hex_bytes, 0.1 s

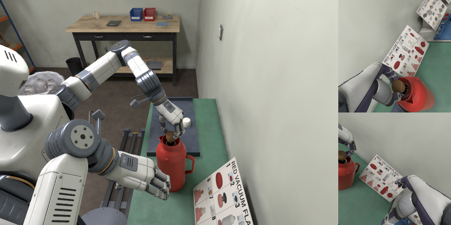R -77 464 253, 0 100 0, 100 0 5, 96, tips 15 -12 123, 21 106 124, 4 106 125, -13 107 122, -28 104 102. L -2 566 528, -1 100 0, -84 -1 54, 30, tips 15 -23 124, 24 -68 125, 6 -67 125, -10 -43 56, -22 -42 51. Base. Camera 1716, -1 65 76, 100 2 0

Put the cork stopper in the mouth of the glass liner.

8008008008008008000008008008008008008008008008008008008008008008007FB806858800800800D7F800800800800800800800800800800800800800800800800800800
